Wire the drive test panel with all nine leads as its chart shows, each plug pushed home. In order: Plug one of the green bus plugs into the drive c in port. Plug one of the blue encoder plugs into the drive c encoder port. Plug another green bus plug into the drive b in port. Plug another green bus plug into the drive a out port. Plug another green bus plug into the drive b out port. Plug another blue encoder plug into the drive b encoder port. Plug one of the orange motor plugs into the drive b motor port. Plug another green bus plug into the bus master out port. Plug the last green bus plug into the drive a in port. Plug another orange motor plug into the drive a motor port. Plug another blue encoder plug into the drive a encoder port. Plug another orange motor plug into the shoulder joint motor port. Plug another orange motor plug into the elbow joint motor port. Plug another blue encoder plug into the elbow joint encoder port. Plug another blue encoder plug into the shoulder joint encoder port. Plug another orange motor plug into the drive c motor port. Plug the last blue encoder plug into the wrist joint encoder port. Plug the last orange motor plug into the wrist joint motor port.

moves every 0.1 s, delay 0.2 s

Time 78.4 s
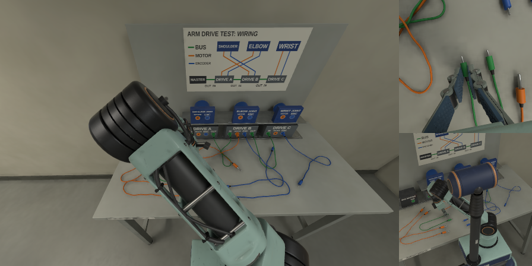C543 R504659359528596501505500400012e480534291

R459468526498469504500
R453480530498461504500
R451489532499457504500
R453497533500455503500
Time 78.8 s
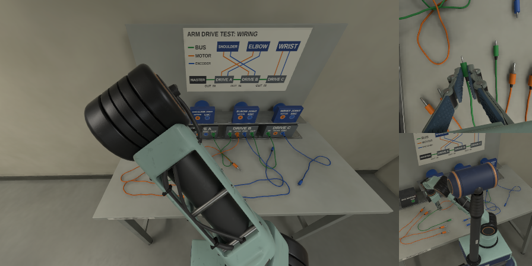C543 R492642366524597506531499405012e485528288

R455502534502455502500e502508517
R456508535504455501500e500513519
R457514537505456500500
R466522539505463499500
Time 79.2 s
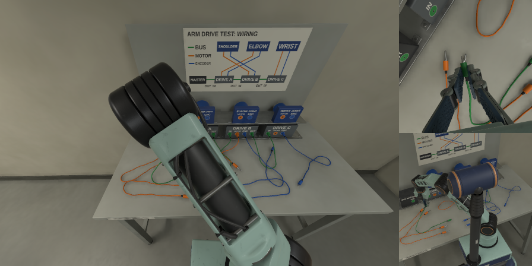C543 R471640381512598518583500445012e487530295

R476527538505472499500
R487525527503485500500
R496517515502495501500
R499509506
